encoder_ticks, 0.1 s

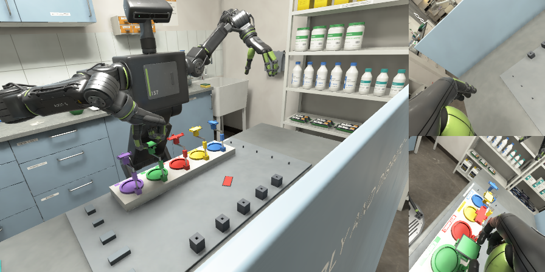R joints 79 69 -74 107 121 -74 -58, 398 -239 145, 2 4 -100, -4 100 4, 15, tips 17 25 107, 18 67 108, 6 45 64, -10 42 57, -22 41 52. L joints -7 129 28 123 103 -57 53, 414 257 300, 0 0 -100, -100 0 0, 96, tips 15 12 123, 21 -106 124, 4 -106 125, -13 -107 122, -28 -104 102. Torso joints 440. Base. Camera 961 -512 423, -70 59 -39, 66 75 -6
2952,2837,1212,3264,3421,1203,1385,15,17,25,107,18,67,108,6,45,64,-10,42,57,-22,41,52,1966,3516,2366,3449,3216,1399,2655,96,15,12,123,21,-106,124,4,-106,125,-13,-107,122,-28,-104,102,440,0,0,2048

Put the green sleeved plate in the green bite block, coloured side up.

2946,2838,1210,3264,3418,1208,1381,0,17,28,105,18,62,106,6,45,64,-11,42,57,-21,40,53,1966,3516,2366,3449,3216,1399,2655,96,15,12,123,21,-106,124,4,-106,125,-13,-107,122,-28,-104,102,440,0,0,2048
